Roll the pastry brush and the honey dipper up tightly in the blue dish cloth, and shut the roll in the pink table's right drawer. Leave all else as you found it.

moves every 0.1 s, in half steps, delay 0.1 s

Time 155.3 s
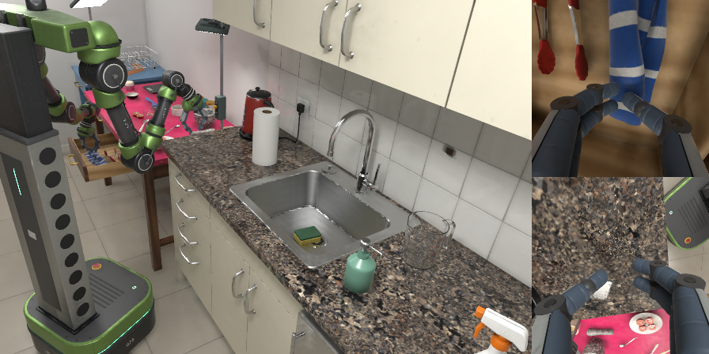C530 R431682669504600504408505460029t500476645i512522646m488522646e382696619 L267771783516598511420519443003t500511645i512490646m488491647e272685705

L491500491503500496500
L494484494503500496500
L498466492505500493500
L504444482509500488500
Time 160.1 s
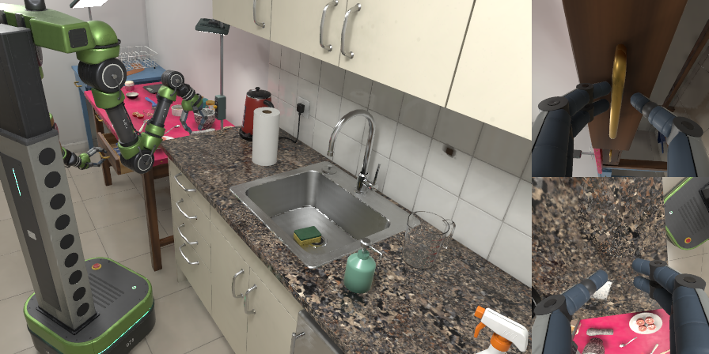C530 R431681669504600504408505460029t500476645i512522646m488522646e382696619 L288774774566500575501600500023t500521645i512481646m488480647e268698670

L603500562
L582498551
L564498538i500497502
L549498528
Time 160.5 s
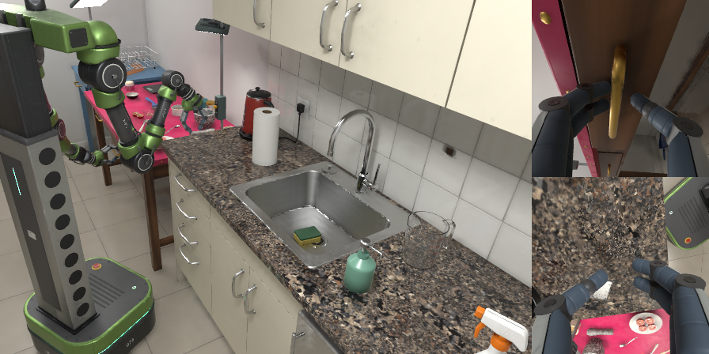C530 R431681670504600504408505460029t500476645i512522646m488522646e382696619 L302774783566500575501600500024t500521645i512480647m488480647e270696679

L542498523
L536498519
L532498517
hold
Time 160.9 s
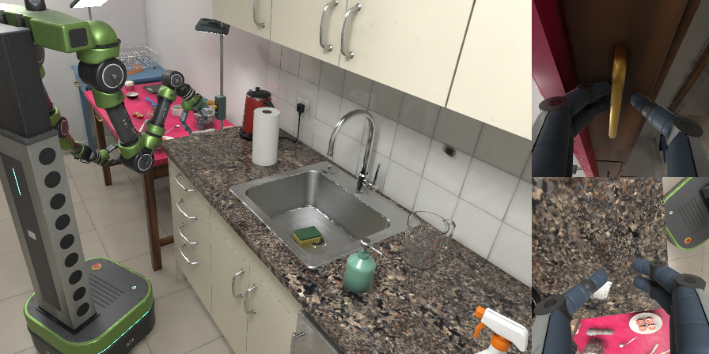C530 R431681670504600504408505460029t500476645i512522646m488522646e382696619 L308774786566500575501600500023t500521645i512481647m488480647e271695683

L518498508i500496502
hold
L511498503
hold
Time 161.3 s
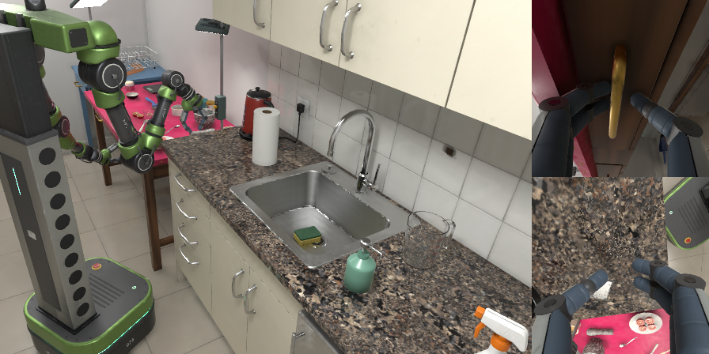C530 R431681669504600504408505460029t500476645i512522646m488522646e382696619 L309774787566500575501600500024t500521645i512480647m488480647e272694685

Li500496502
L511498503
L515498506
Li500496502
L515498506
Li500496502
hold
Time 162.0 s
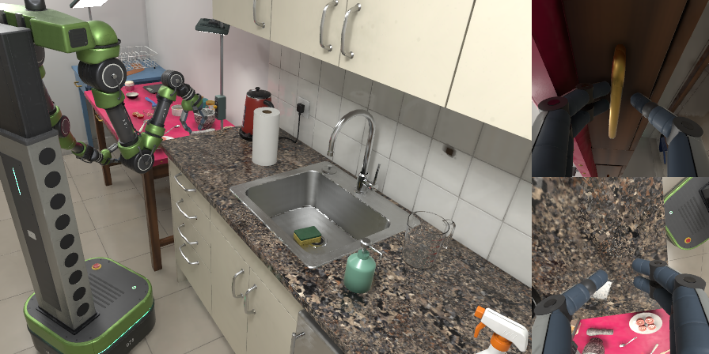C530 R431681669504600504408505460029t500476645i512522646m488522646e382696619 L309774787566500575501600500024t500521645i512480646m488480647e272694686

hold
L507496501t500508500i500487502m500492500
L501496497i500485502
L492494490i500483502
L481492485i500484502
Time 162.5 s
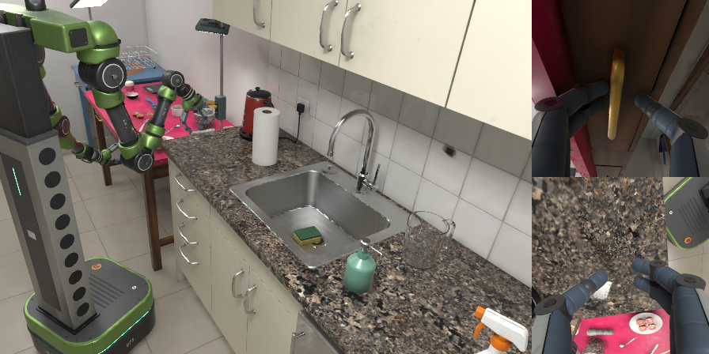C530 R431682670504600504408505460029t500476645i512522646m488522646e382696619 L310774787567500574500600499035t500527646i512476646m488474647e272694685

L462492475i500488501
L445494462i500494500
L431486444i500497499
L426482427i500504499
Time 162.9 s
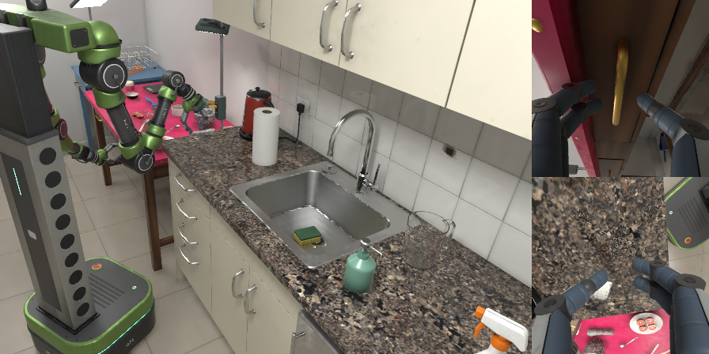C530 R432682669504600504408505460029t500476645i512522646m488522646e382696619 L304773783567500574500600500044t500529646i512464648m488472647e271696680

L422472411i500508499
L421464402
L428462402
L440466414
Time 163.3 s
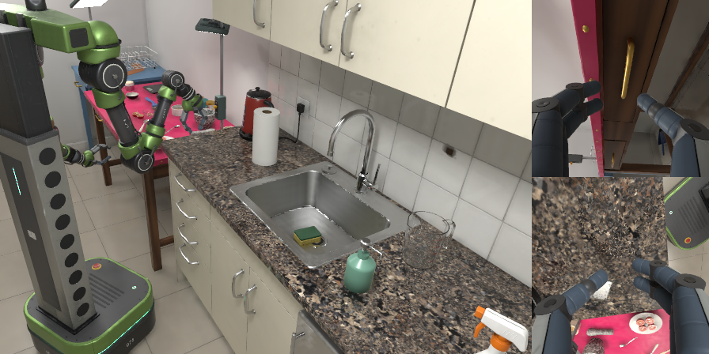C530 R431682669504600504408505460029t500476645i512522646m488522646e382696619 L290769769567501574499600499041t500529646i512470647m488472647e270699663

L459476442
L478486469i500501500
hold
L498498496
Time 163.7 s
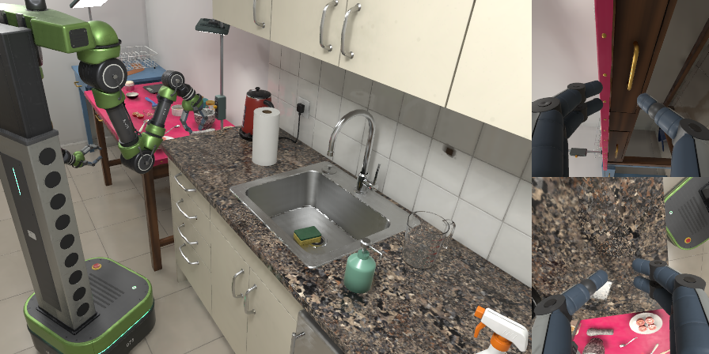C530 R431682669504600504408505460029t500476645i512522646m488522646e382696619 L284765760567501575500600499040t500529646i512471647m488472647e273699653

hold
hold
hold
hold
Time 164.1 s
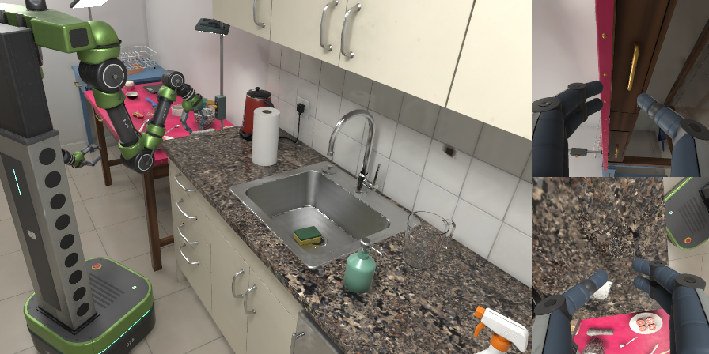C530 R431682669504600504408505460029t500476645i512522646m488522646e382696619 L284765760567500575500600500040t500529646i512472647m488472647e274699653

hold
hold
hold
hold
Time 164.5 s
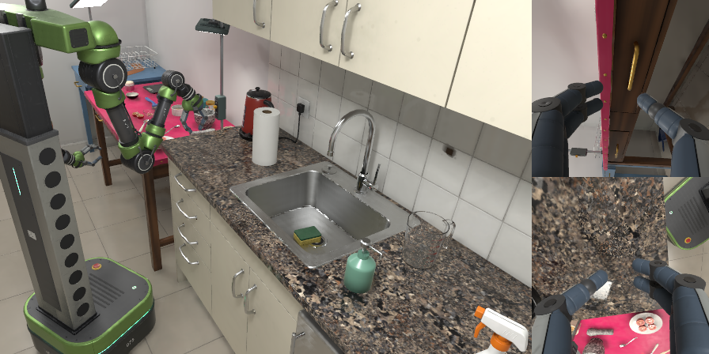C530 R431682669504600504408505460029t500476645i512522646m488522646e382696619 L284765760567500575500600500040t500529646i512472647m488472647e273699653

done
